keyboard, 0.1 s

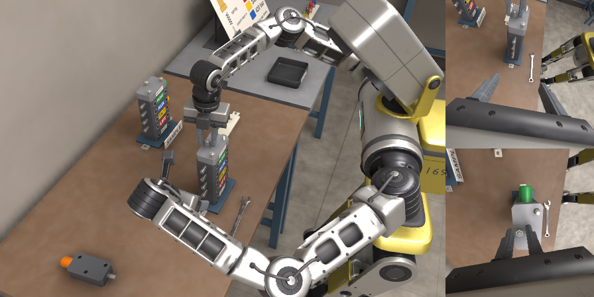R -38 794 853, 0 100 0, 97 0 -22, 24. L -79 775 636, 27 75 61, 92 0 -40, 79. Base. Camera 1856, 0 69 72, 100 0 0

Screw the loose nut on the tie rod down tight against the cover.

R> q13
